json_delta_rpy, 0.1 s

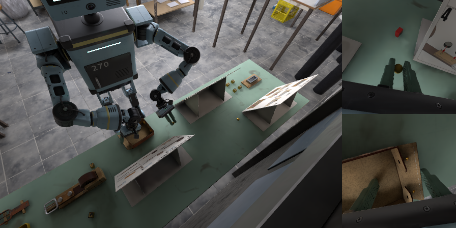R 427 -79 831, 6 -33 -94, 13 -93 34, 84. L 474 211 867, 73 19 -65, 26 -97 1, 17. Base. Camera 928 -102 1795, -46 30 -83, 50 86 3

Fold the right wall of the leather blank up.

{"right": {"position": {"x": 0.8, "y": -3.1, "z": -1.2}, "rotation": {"roll": 2.1, "pitch": 0.2, "yaw": -0.2}, "grip": 0.88}, "left": {"grip": 0.00}}
